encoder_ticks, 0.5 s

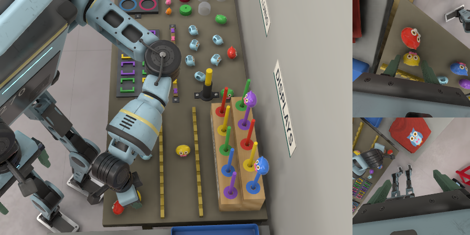R joints 131 49 -66 117 -62 115 -102, 370 -224 397, 0 0 -100, 0 -100 0, 110. L joints 104 3 -104 87 -107 85 -39, 458 -19 32, 12 17 -98, -80 60 0, 55. Torso joints 427. Camera 810 -339 1206, -29 44 -85, 83 56 0
3536,2600,1293,3381,1347,3360,882,110,3235,2082,870,3042,826,3017,1609,55,427

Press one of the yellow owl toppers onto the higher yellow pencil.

3536,2600,1293,3381,1347,3360,882,110,3222,2079,860,3029,814,3004,1606,55,427
